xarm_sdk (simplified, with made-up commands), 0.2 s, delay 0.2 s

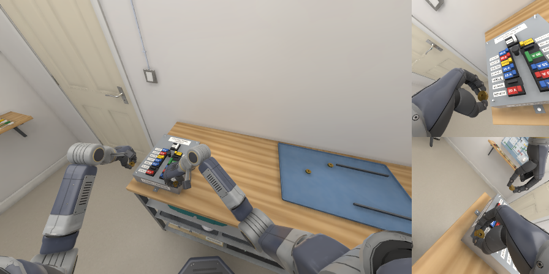R 436 121 82, -1 0 -100, 15 99 0, 14, tips 16 32 124, 23 58 124, 6 64 125, -10 43 56, -22 42 51. L 514 325 144, 0 0 -100, -100 1 0, 17, tips 15 -31 124, 24 -63 125, 6 -63 125, -10 -43 56, -22 -42 51. Base. Head -3 43. Camera 115 -3 672, 73 -4 -68, -5 -100 0
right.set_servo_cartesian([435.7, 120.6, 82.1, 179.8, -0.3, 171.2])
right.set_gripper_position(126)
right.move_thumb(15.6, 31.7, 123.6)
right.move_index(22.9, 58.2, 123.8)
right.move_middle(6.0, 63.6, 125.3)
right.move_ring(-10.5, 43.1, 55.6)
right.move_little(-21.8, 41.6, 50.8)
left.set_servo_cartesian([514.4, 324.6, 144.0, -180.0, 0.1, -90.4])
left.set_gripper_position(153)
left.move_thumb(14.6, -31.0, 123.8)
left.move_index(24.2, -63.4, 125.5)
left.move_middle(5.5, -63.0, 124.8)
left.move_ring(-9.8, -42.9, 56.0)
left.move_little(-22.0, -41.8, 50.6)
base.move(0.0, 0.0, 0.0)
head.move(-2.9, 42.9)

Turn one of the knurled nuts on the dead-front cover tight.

right.set_servo_cartesian([439.2, 120.9, 82.5, 179.8, -0.3, 152.9])
right.set_gripper_position(0)
right.move_thumb(21.6, 62.7, 109.6)
right.move_index(21.0, 47.6, 119.3)
right.move_middle(5.0, 43.6, 116.3)
right.move_ring(-10.7, 43.5, 55.3)
right.move_little(-21.4, 41.5, 50.8)
left.set_servo_cartesian([515.3, 324.7, 143.6, -180.0, 0.1, -90.4])
left.set_gripper_position(21)
left.move_thumb(15.4, -42.1, 120.7)
left.move_index(22.9, -56.1, 123.0)
left.move_middle(5.5, -57.6, 122.5)
left.move_ring(-9.9, -42.2, 55.8)
left.move_little(-21.7, -41.9, 50.6)
